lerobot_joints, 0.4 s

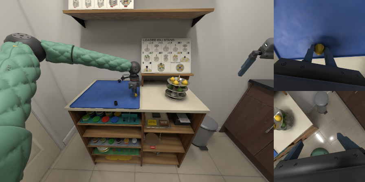R joints 139 69 -104 126 -76 99 -110, 571 -361 281, 33 -9 -94, -26 -97 0, 110. L joints 121 41 -122 109 109 -73 -37, 734 179 22, 0 0 -100, 100 -10 0, 32. Torso joints 452. Base. Camera 148 19 397, 85 20 -49, 23 -97 0
{"right_j1.pos": 138.9, "right_j2.pos": 69.1, "right_j3.pos": -103.6, "right_j4.pos": 126.1, "right_j5.pos": -76.3, "right_j6.pos": 99.4, "right_j7.pos": -109.8, "right_grip.pos": 100, "left_j1.pos": 121.0, "left_j2.pos": 41.4, "left_j3.pos": -121.8, "left_j4.pos": 109.3, "left_j5.pos": 108.7, "left_j6.pos": -73.2, "left_j7.pos": -36.9, "left_grip.pos": 29, "t1.pos": 452.4, "forward.pos": 0.0, "left.pos": 0.0, "turn_left.pos": 0.0}

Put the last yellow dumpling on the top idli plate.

{"right_j1.pos": 138.9, "right_j2.pos": 69.2, "right_j3.pos": -103.6, "right_j4.pos": 126.2, "right_j5.pos": -76.4, "right_j6.pos": 99.4, "right_j7.pos": -109.9, "right_grip.pos": 100, "left_j1.pos": 123.1, "left_j2.pos": 40.3, "left_j3.pos": -120.8, "left_j4.pos": 108.0, "left_j5.pos": 111.5, "left_j6.pos": -75.3, "left_j7.pos": -35.6, "left_grip.pos": 27, "t1.pos": 453.1, "forward.pos": 0.0, "left.pos": 0.0, "turn_left.pos": 0.0}
